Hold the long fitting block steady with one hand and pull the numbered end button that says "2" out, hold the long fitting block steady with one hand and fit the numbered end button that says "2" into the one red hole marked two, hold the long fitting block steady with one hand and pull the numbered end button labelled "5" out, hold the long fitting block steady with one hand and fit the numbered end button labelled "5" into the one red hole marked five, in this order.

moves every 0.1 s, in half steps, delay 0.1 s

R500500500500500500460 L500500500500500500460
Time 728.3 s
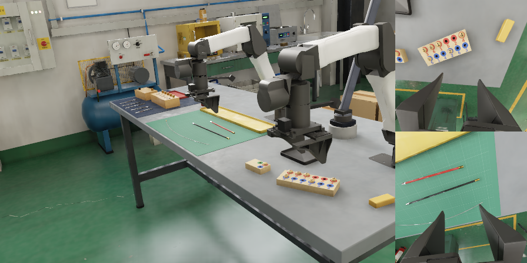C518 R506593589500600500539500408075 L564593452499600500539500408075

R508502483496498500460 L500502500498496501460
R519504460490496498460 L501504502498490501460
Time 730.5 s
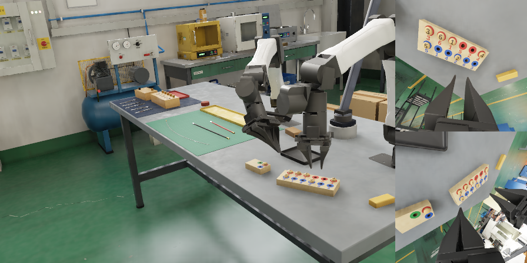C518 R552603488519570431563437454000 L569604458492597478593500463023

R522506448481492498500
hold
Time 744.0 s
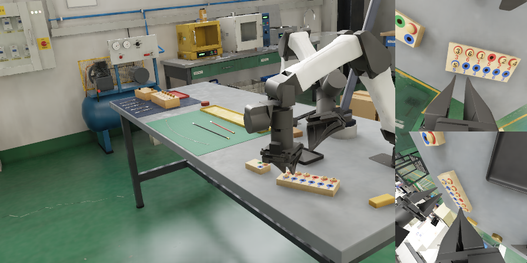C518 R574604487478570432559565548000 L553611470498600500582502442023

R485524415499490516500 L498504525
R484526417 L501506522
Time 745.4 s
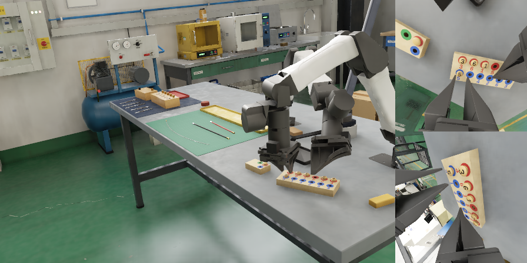C518 R568612466474568431546571553000 L553612475499600500581501442023

hold
R496514502 L496508506
R495522504501498502500 L496516511
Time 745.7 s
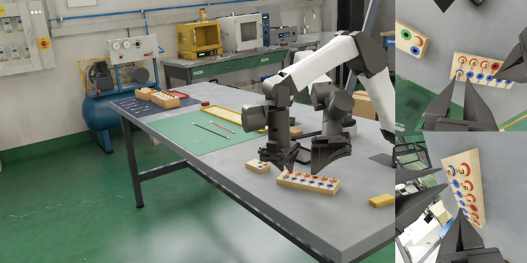C518 R568612466474568432546571553000 L553612475499600500581501442023

R497524503 L497518508
R500524504503498501500 L497514503
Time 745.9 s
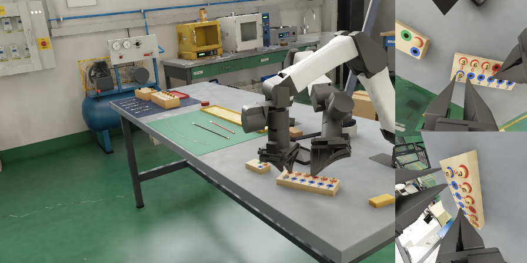C518 R568613467474568432546571553000 L553613476498600500581501442023

R505538520512498497500 L498510501
R510562540524498491500 L498508501
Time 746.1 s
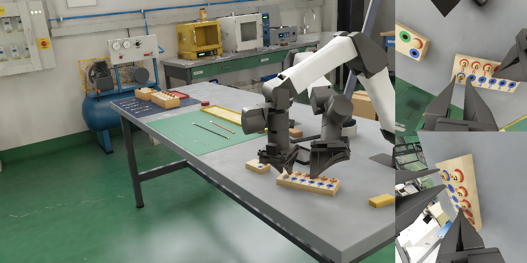C518 R568616467474568432546571554000 L552615476498600500581502442023

R516588563538496487500 L499508503
R522614587552496483500 L498510501
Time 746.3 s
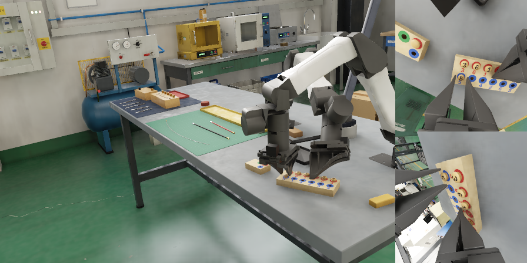C518 R568616467474568432546571554000 L552615476498600500581501442023

R529636610562496478500 L498510501
R535654632573498473500 L498510501
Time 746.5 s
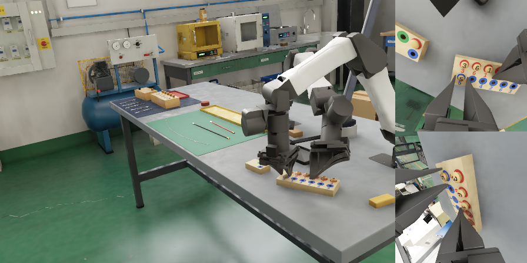C518 R568617468474569432545570555000 L552616476498600500581501442023

R535650633573498473500 L498508501
R535644632
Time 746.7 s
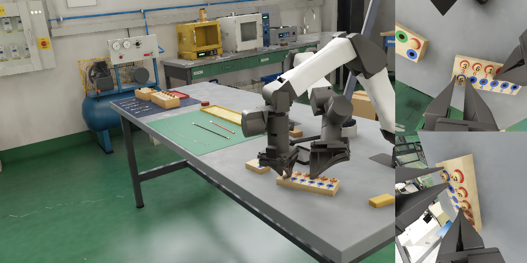C518 R568619468474570434545569556000 L552617476498600500581502442023

R534636630571500472500 L500504500503500501477
hold
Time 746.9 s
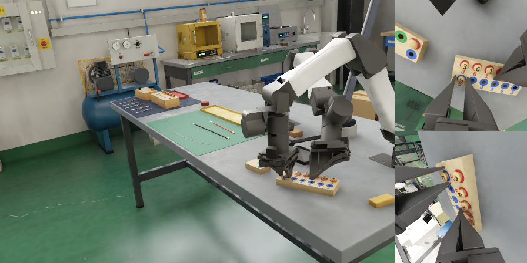C518 R568620469474571434544569557000 L552617476498600500581502442023

hold
L498504501500500500500
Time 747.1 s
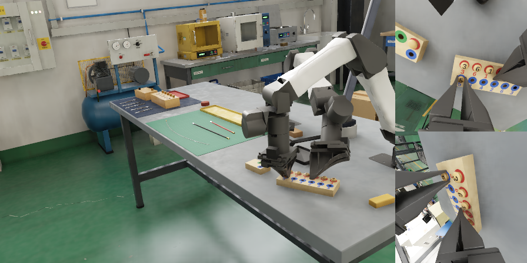C518 R568621469474571435544569558000 L552617476498600501581502442013

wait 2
L498496505503500501500
L499488507504498500500
L500482509505498502500
L499482512
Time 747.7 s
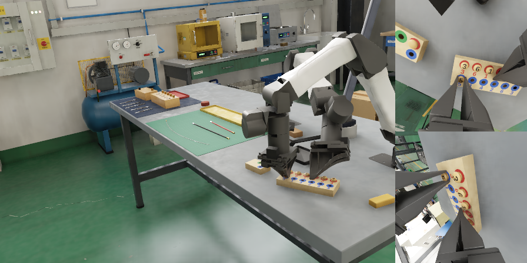C518 R568621469474571435544569558000 L553616476498600501581502442013

L499480512
L498480510
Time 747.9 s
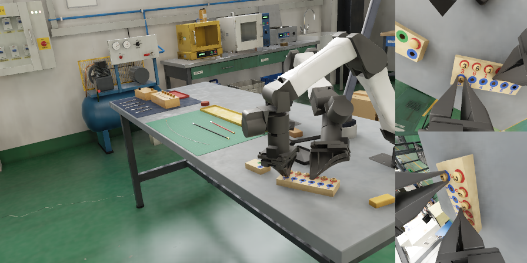C518 R568621469474571435544569558000 L553616476498600501581502442013

L498480505504500500500
L499480503503500501500
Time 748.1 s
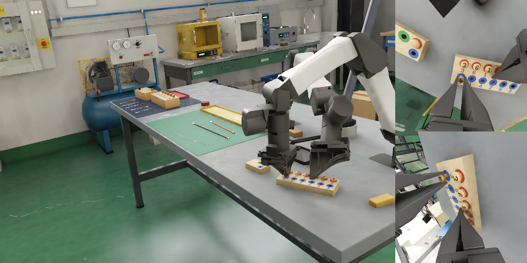C518 R568621469474571435544569558000 L552615476498600501581502442013

L498474501
L498472501500500500500
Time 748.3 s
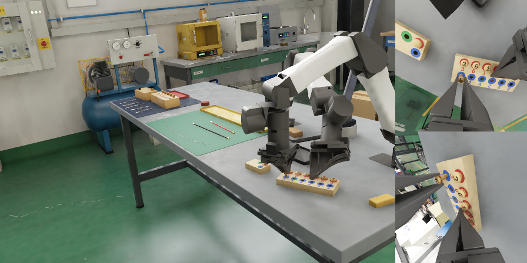C518 R568621469474571435544569558000 L552613476498600501581502442013

L499478503
hold
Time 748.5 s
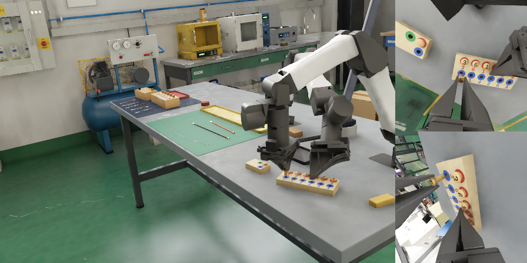C518 R568621469474571435544569558000 L552611476498600501581502442013

L501494502
hold
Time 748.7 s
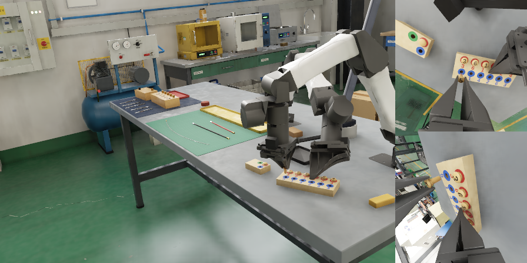C518 R568621469474571435544569558000 L552610476498600501581502442013

R534630625566500472500 L500496500
R528612604555500477500 L498494492
R522588576544500480500 L497492484
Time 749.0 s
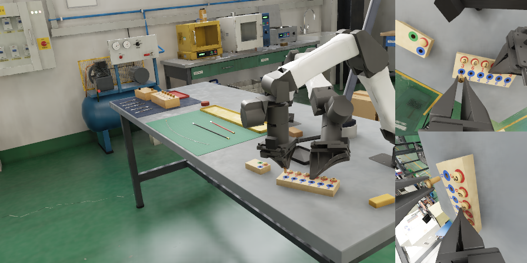C518 R568620469474571435544569557000 L552609476498600501581502442013

R518568553533500485500 L495490476
R513550534521500488500 L499492470
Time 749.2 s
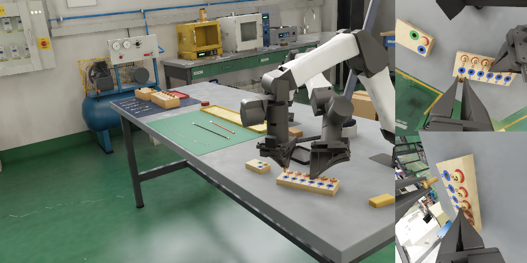C518 R568619468473570433544570556000 L552609475498600501582502442013

R508526516509500491500 L504492465
R503500501502500495500 L508490465
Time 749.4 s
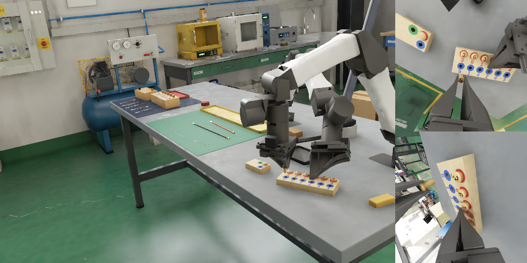C518 R568617467472568432544572554000 L551608472498600500582502442013

R503480501500500496500 L517490470
R505466506 L526494475
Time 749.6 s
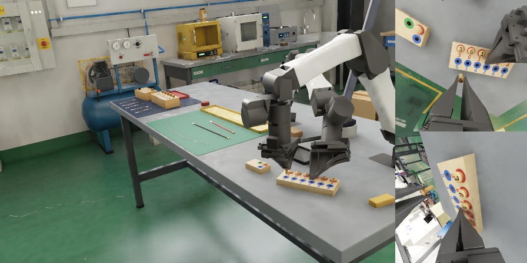C518 R567616467472567431544572553000 L552607469498600500582502442013

R510468531 L533494480
R514474553500498496500 L536496488
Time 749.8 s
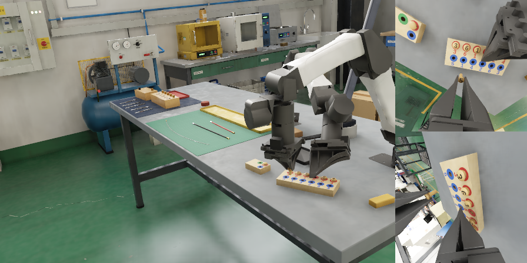C518 R567613467472567432544572553000 L554606466498600500582502442013

R509484571501486497500 L538500496
R503488578499474498500 L537504505
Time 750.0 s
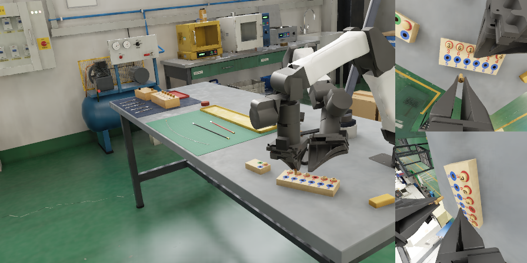C518 R568611471473568432545572554000 L558606465499600501582501442013

R493488571497464499500 L535504510
R478490563496460500500 L534502515
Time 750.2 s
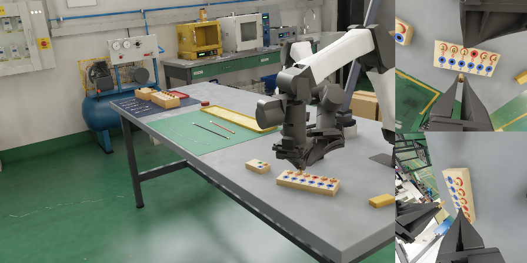C518 R569610479478568430541571557000 L561606465499600501582501442013

R469490547496458500500 L532504521
R461492536496456502500 L531506523
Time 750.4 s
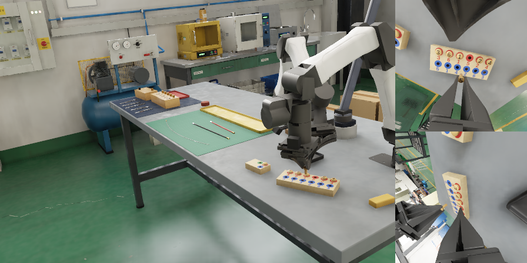C518 R567609485487568427534572561000 L565607466499600501582501442013

R456492520496456502500 L525508526
R455494508495456503500 L523506527
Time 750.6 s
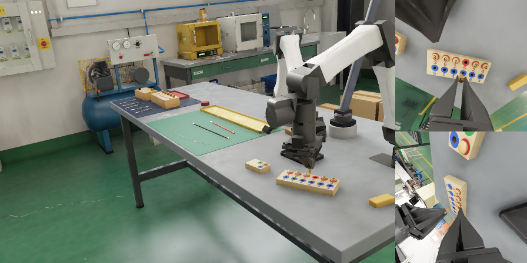C518 R563609488498567426525572564000 L568607468499600501581501442013

R458496491495456503500 L518506525
R463496477496458502500 L511506519
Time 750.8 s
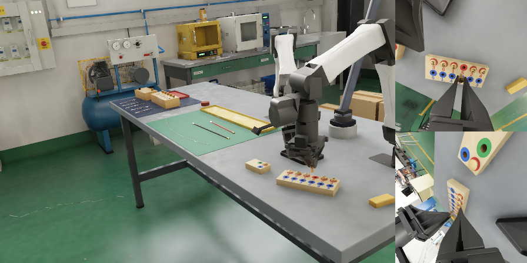C518 R559608489508566425515573566000 L570608470499600501581501442013

R473502460498460501500 L504512509
R480508448498466501500 L500516500
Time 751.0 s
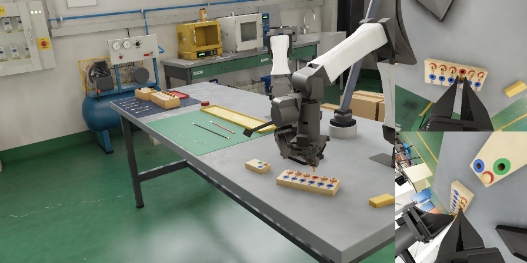C518 R555608487517565426505574567000 L572609472499600501581501442013

R495510441500478500500 L499516498
R503508444500490500500 L499514498
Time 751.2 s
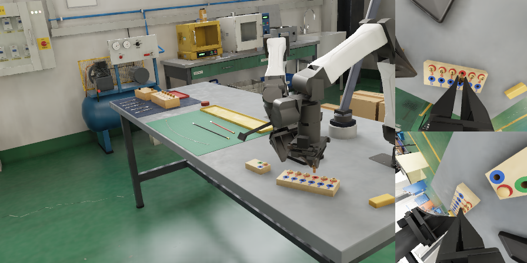C518 R553608482526564428497575566000 L572610472498600501581502442013

R505506463
hold
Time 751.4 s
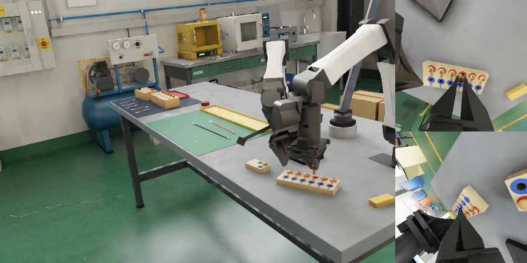C518 R553608477528564429495575566000 L572611472498600500581502442013

hold
hold
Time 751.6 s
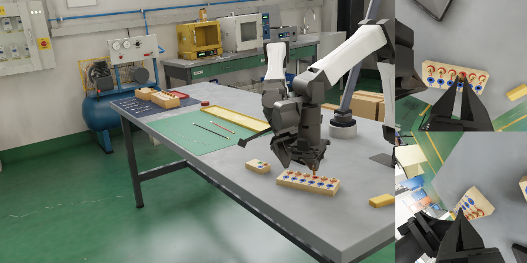C518 R553608475529564429495575565000 L572612472498600500582502442013

R510520493501498497500
R516534486
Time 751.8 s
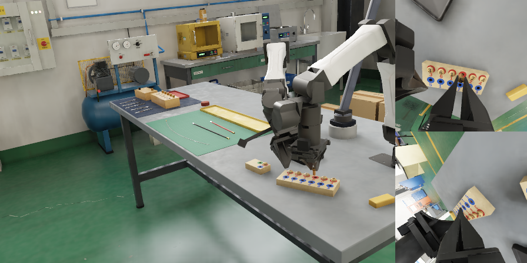C518 R553608475529564429495575565000 L572612472498600500582502442013

R514534487499498498500
R507524492
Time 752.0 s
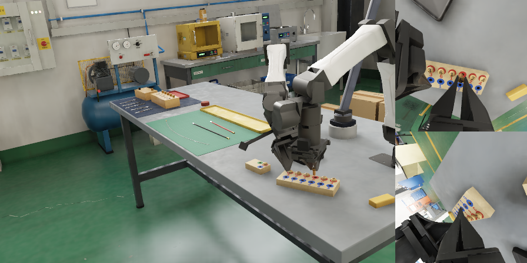C518 R555612474530564429495575566000 L572612472498600500582502442013

R503518497
R502522504501500497500
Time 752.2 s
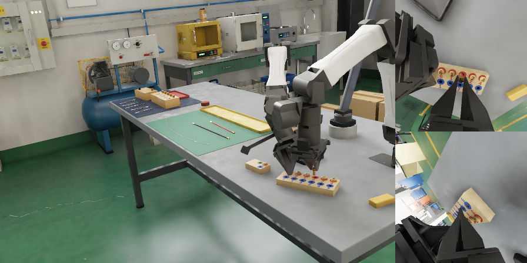C518 R556614473530564429494576565000 L572612472498600500582502442013

R503540521513502494500
R508558540525504493500
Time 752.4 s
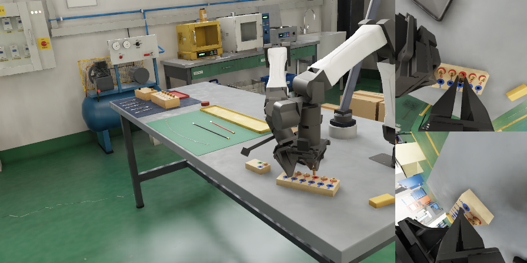C518 R555615473530564429494576565000 L572612472498600500582502442013

R512582563539506489500
R514606586551510485500
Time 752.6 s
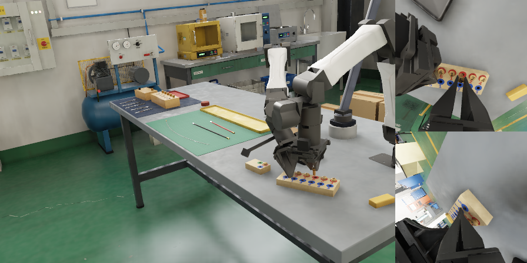C518 R555616473530564429495575566000 L572612472498600500582502442013

R521626607562512482500
R521640627572514480500
